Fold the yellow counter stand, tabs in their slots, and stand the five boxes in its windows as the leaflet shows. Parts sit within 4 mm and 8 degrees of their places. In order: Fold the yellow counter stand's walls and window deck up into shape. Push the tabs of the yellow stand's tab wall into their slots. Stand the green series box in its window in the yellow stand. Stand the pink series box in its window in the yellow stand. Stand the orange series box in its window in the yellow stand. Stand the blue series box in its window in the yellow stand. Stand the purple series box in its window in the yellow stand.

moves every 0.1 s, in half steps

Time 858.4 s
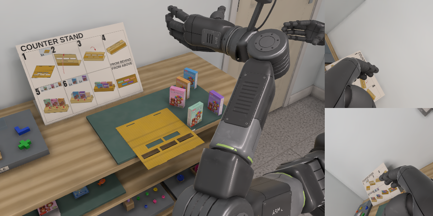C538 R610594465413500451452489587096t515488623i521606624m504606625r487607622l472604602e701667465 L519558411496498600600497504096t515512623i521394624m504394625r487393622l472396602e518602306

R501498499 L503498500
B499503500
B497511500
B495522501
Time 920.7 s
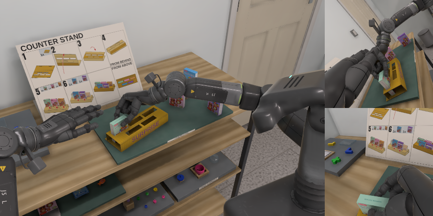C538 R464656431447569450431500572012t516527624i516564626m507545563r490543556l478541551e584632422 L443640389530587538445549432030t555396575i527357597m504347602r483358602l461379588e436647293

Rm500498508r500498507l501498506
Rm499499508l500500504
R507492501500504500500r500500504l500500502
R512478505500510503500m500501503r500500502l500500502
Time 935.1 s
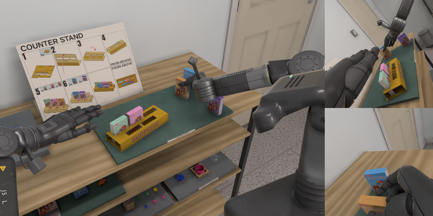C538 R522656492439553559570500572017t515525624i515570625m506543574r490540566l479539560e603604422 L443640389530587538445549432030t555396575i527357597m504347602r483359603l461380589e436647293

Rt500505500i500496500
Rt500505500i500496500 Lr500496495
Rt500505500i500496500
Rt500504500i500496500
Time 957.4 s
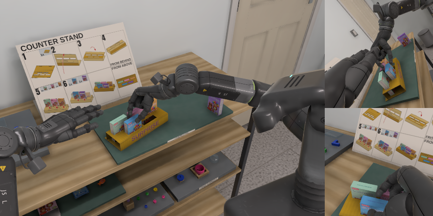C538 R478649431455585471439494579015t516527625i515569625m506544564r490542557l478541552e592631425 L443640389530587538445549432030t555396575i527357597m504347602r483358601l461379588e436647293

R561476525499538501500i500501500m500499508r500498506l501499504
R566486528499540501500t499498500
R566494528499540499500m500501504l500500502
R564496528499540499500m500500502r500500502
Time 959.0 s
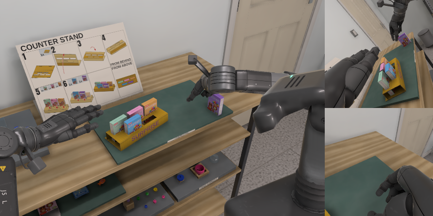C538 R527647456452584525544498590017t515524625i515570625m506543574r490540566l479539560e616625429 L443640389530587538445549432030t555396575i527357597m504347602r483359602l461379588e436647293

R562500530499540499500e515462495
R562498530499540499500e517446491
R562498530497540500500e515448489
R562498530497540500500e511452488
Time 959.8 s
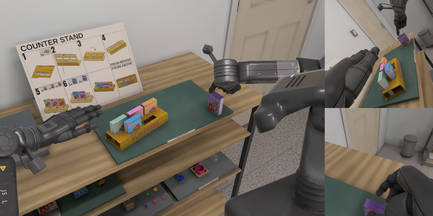C538 R550648468469584543581500559017t515524625i515570625m506543574r490540566l479539560e622609425 L443640389530587538445549432030t555396575i527357597m504347602r483358601l461380589e436647293

hold
hold
R503496497
R504500496 Ll500498497
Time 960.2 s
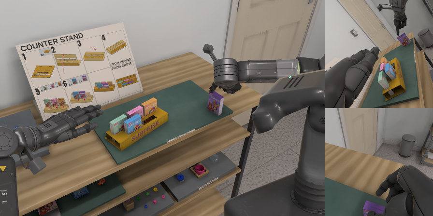C538 R550648468469585544581500558017t515524625i515570625m506543574r490540566l479539560e622609425 L443640389530587538445549432030t555396575i527357597m504347602r483358601l460379588e435647293

R504514496e499496499
R504526496e497492497
R504532496499500499500e499496499
R503528497
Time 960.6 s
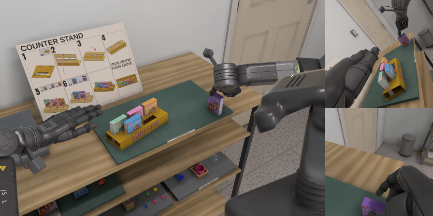C538 R550652468469585543582500558017t515524625i515570625m506543574r490540566l479539560e622608425 L443640389530587538445549432030t555396575i527357597m504347602r483358601l461380588e436647293

R503518500
hold
hold
Rt500505500i500497500 Lr500501500
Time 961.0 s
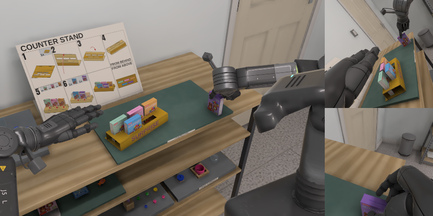C538 R551655468470585543582500558017t515524625i515570625m506543574r490540566l479539560e622609425 L443640389530587538445549432030t555396575i527357597m504347602r483358601l461380588e436647293

Rt500506500i500496500 Lr499497496
Ri500496500
Rt500505500i500496500
Rt500505500i500496500
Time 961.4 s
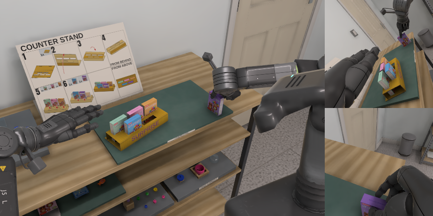C538 R551655468470585543582500558008t515531625i516565625m506543574r490540566l479539560e622609425 L443640389530587538445549432030t555396575i527357597m504347602r482358601l461380588e436647293

Rt500505500i500496500 Lr500497496
Rt500505500i500495500
Rt500502499i500497499
Rt501506498i501493498m500500498r500500498l500501499
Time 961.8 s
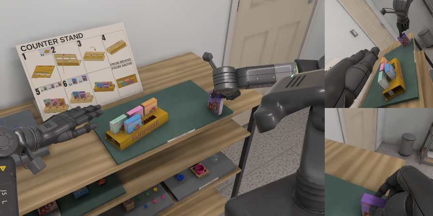C538 R551655468470585543582500558005t515533625i515563626m506543574r490540566l479539559e622609425 L443640389530587538445549432030t555396575i527357597m504347602r483358601l461379588e436647293

Rt501511496i502490496m500500497r500500497l501500497
R500494497501498501500t501512496l501501497
R493482493501490501500t501512496i501489497m500500497r500500497
R483474490503480503500m500500497r500500497l501501497
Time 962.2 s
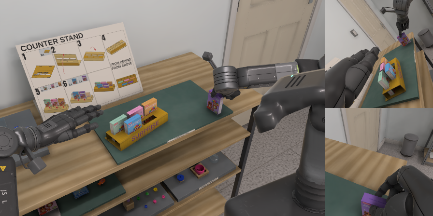C538 R549653467468585542579500561003t515535624i516563625m506543570r490540563l479540556e622609425 L443640389530587538445549432030t555396575i527357597m504347602r483358601l461379588e436647293

R471474484504468504500m500500497
R464480481504462504500m500500497r500500497l500500498
R459484479506460503500m500500497r500500497l500500498
R458488478507460504500
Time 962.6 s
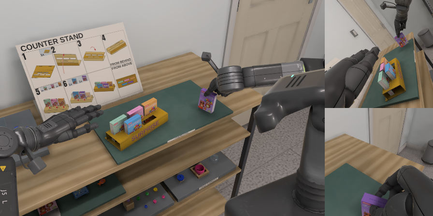C538 R541649463456583535561498579003t515535624i515563625m507544567r490540559l479540553e625608424 L443640389530587538445549432030t555396575i527357597m504347602r483358601l461379588e436647293

R458490478506458505500m500500497r500501498l500501498
R458490478504458504500
R458490478506458503500
R457490479507460504500m500501498r499501499l500501499
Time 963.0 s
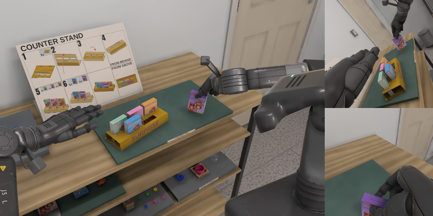C538 R531648458446580524536496593003t515535624i515563625m507544564r491541558l479541552e627609425 L443640389530587538445549432030t555396575i527357597m504347602r483358601l461379588e436647293

R458492481506460505500
R457490479506460505500 Ll500501500
R457490479506460505500t500510497r500501499
R457490479506460505500 Ll499498497
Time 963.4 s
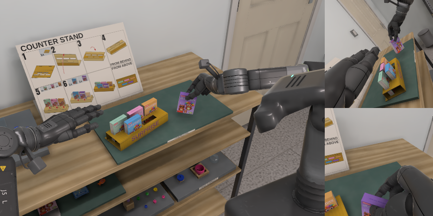C538 R522646454438578511509493599004t515535624i515563625m507545563r490542557l478542551e628611425 L443640389530587538445549432030t555396575i527357597m504347602r483358601l461382591e436647293

R458490481504460504500 Ll499496495
R457490479506458503500e493504502
R457490479507458504500
R455490478506460505500
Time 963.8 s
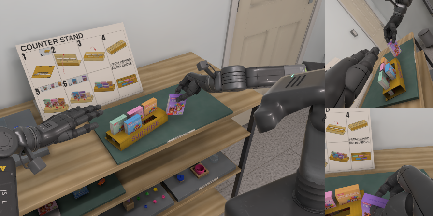C538 R512645450436576496481489597004t515535624i515563625m507545563r490542556l478542551e628612426 L443640389530587538445549432030t555396575i527357597m504347602r483358601l461380589e436647293

R455492481506460505500
R455490481504460504500
R455492481504460504500
R452492481506460505500
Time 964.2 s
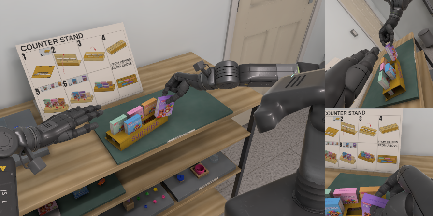C538 R502643445437575481455485588004t515535624i515563625m507545563r490542556l478542551e624614427 L443640389530587538445549432030t555396575i527357597m504347602r483358601l461380588e436647293

R452494484507460504500
R454494485507460504500
R455498487504466504500
R463500490504474504500
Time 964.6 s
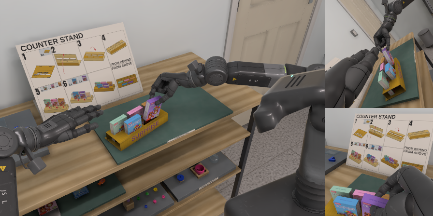C538 R493643442442575468435481573004t515535624i515563625m507545563r490542556l478542551e616618428 L443640389530587538445549432030t555396575i527357597m504347602r483358601l461379588e436647293

R478500494503484503500
R496498496501494501500
R504496498
hold
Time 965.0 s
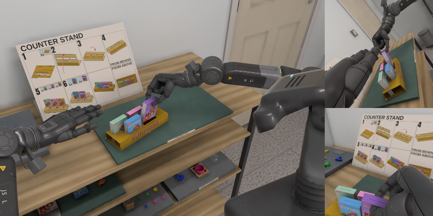C538 R491643442443574466432479570004t515535624i515563625m507545563r490542556l478542551e613621428 L443640389530587538445549432030t555396575i527357597m504347602r483358601l461379588e436647293

hold
R504500501501504501500
R508504500504506504500
R511506499504506504500
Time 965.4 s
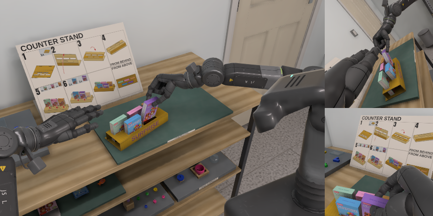C538 R491644442441574469434477571004t515535624i515563625m507545563r490542556l478542551e614620428 L443640389530587538445549432030t555396575i527357597m504347602r483358601l460379588e436647293

R513508498e508492500
R510508498
R508508497
R503508500501500499500
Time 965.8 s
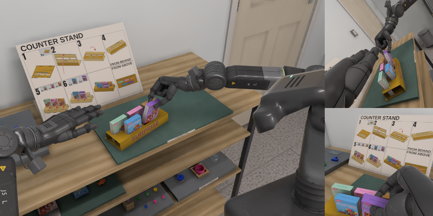C538 R493646442440574470435477572004t515535624i515563625m507545563r490542556l478542551e616619428 L443640389530587538445549432030t555396575i527357597m504347602r483358601l460379588e436647293

R500508503501500496500
R497508503501500493500
R496506502498500490500 Ll500501501
R493504499499500489500 Ll500498497
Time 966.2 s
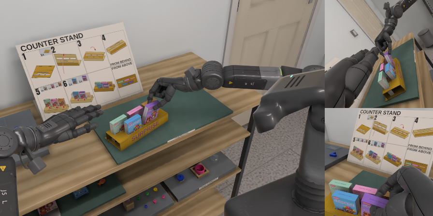C538 R492648443444577469433480572004t515535624i515563625m507545563r490542556l478542551e614619428 L443640389530587538445549432030t555396575i527357597m504347602r483358601l461380589e436647293

R493504499499500489500
R493504499501500490500
R493506499499500489500
R493506499499502489500 Lr500501500
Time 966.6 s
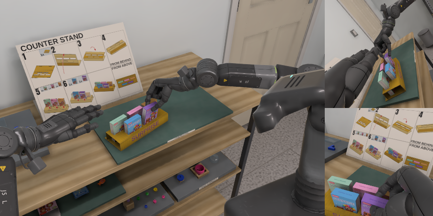C538 R490650443451581469432486572004t515535624i515563625m507545563r490542556l478542551e610618427 L443640389530587538445549432030t555396575i527357597m504347602r483358601l461379588e436647293

R494506497501502490500 Lr500497496
R496508499501500490500
R496508499500500492500
R497508500498500493500
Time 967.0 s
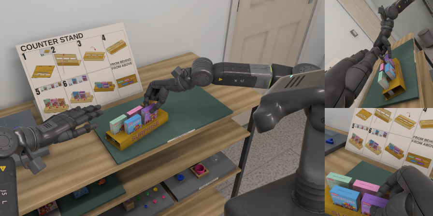C538 R489652443456584469432491572004t515535624i515563625m507545563r490542556l478542551e606617426 L443640389530587538445549432030t555396575i527357597m504347602r483358601l461379588e436647293

R500508500
R503510500
R501510499
R501506499
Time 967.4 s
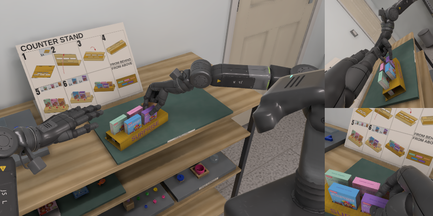C538 R488654443457585469431491572004t515535624i515563625m507545563r490542556l478542551e605618426 L443640389530587538445549432030t555396575i527357597m504347602r483358601l461379588e436647293

hold
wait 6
Rt501507498i501491497
Rt500502499i500497499 Ll500501501
Rt500499500i500501500 Ll499498497
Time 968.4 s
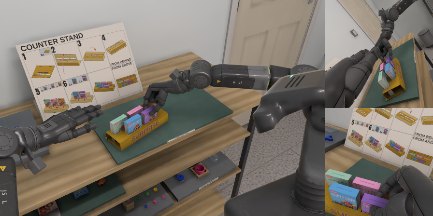C538 R488654443457585469431491572005t515534624i515563625m507545563r490542556l478542551e605618426 L443640389530587538445549432030t555396575i527357597m504347602r483358601l461380589e436647293

Rt500499500i500502500
Ri500501500
Rt500499500i500501500
Rt500497500i500502500
Lr500501500
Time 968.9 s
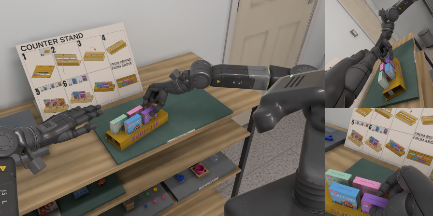C538 R488654443457585469431491572009t515531624i515566625m507545563r490542556l478542551e605618426 L443640389530587538445549432030t555396575i527357597m504347602r483358601l460379588e436647293

R504492498t500497500i500501500m500500502r500499501l500499501 Lr499497496
R507470498
R516444501t500496500i500503500m500499504r500499503
R538428500t500490500i500508500m500500502r500499504l500500502 Lr500496495
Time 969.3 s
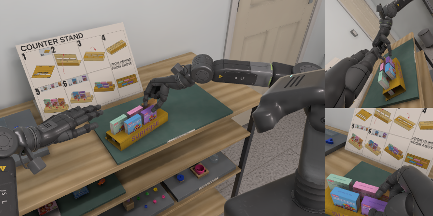C538 R490648443457585469431491572013t515528624i515568625m507544566r490541558l478541552e605616426 L443640389530587538445549432030t555396575i527357597m504347602r482358601l460379588e436647293

R565430500499502501500t501496500i500503500m500497505l501499505
R586446500491510510500t501493500i500506500m500500506r500500506l500500504
R594464501481518518500t500491500i500509500m500500506l500500503e605496501
R598476499477522522500t500485500i500514500m500501504l500500502e613500495 Lr500501500
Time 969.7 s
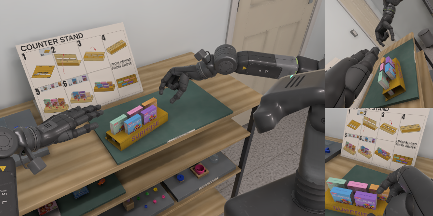C538 R506638443447578467439492579028t515518624i515577626m507543572r490540564l478540557e622612426 L444640389530587538445549432030t555396575i527357597m504347602r483358601l460379588e436647293

R593478498478522521500m500500503r500500502e604506489 Lr500497496
R581484497481518518500e590512487 Ll500501501
R561486498484514515500l500500501 Ll500498497
R534494498
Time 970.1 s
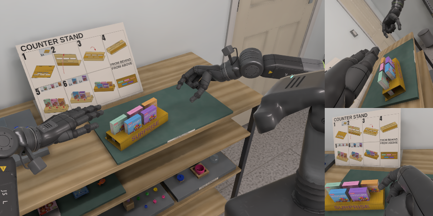C538 R520635443434567465450495586041t515508624i515586625m507543574r490540566l478540558e640614424 L444640389530587538445549432030t555396575i527357597m504347602r483358601l461380589e436647293

hold
Rl501499501
R501498499500500500500
hold
hold
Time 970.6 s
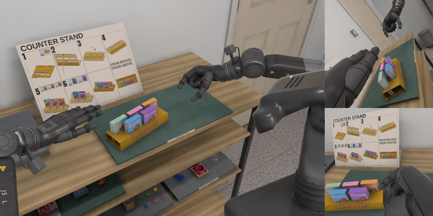C538 R520635443434567465450496586042t515508624i515586625m507543574r490540566l479539559e642614423 L443640389530587538445549432030t555396575i527357597m504347602r483358601l461379588e436647293

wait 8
Lr500501500
Lr499497496
hold
hold
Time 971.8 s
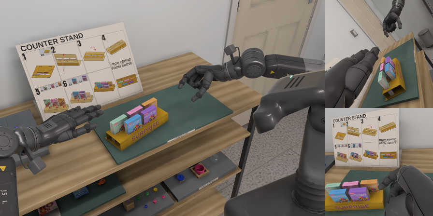C538 R520635443434567465450496586042t515508624i515586625m507543574r490540566l479539559e642614423 L443640389530587538445549432030t555396575i527357597m504347602r483359602l461379588e436647293

hold
Ll500501501
Lr500497496l499498497
hold
hold
hold
hold
hold
hold
hold
hold
hold
hold
hold
hold
hold
hold
hold
Ll500501501
Ll500498497
hold
hold
hold
hold
hold
hold
hold
hold
hold
hold
hold
hold
hold
hold
hold
hold
hold
hold
Lr500501500
Lr500497496l500501501
Ll499498497
hold
hold
hold
hold
Ll500498497
hold
hold
hold
hold
hold
hold
hold
hold
hold
hold
hold
hold
hold
hold
hold
Lr500501500
Lr499497496
hold
hold
hold
Lr500497496
hold
hold
hold
hold
hold
hold
Ll500501501
Ll499498497
hold
hold
hold
hold
Ll500498497
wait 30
Ll500501500
hold
Ll499498497
Ll499496495
hold
hold
hold
hold
Lr500501500
Lr500497496
done
